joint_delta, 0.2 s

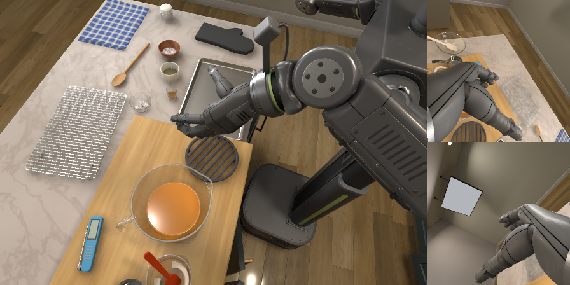R joints 53 34 -17 113 -112 50 -77, 555 -100 586, 12 98 17, 99 -10 -13, 81, tips 13 -10 103, 18 89 104, 3 90 105, -11 90 102, -24 88 86. L joints 45 121 -15 128 -84 61 -40, 416 382 548, 77 -45 -45, -23 -86 46, 81, tips 13 10 103, 18 -89 104, 3 -89 105, -11 -90 102, -24 -88 86. Torso joints 918. Camera 303 630 881, 14 -47 -87, -92 -38 6

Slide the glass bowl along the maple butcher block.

R498500500501501499499500 L350419518471422446834500 T501
